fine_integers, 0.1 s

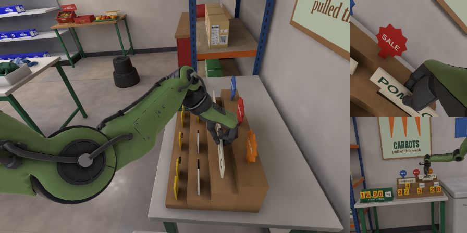R 458 -581 978, -11 -2 -99, 13 -99 1, 0, tips 15 38 124, 24 53 125, 6 53 125, -10 40 63. Base. Camera 75 -571 1387, 74 24 -63, 23 -97 -10
45846,-58139,97768,31164,2063,-1713,39,1495,3785,12376,2386,5348,12491,642,5301,12532,-985,4009,6259,0,0,0

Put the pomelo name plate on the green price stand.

44600,-56858,100952,31161,970,-2272,0,1598,5007,11925,2261,4753,12257,617,4524,12179,-985,4009,6029,-3,0,2
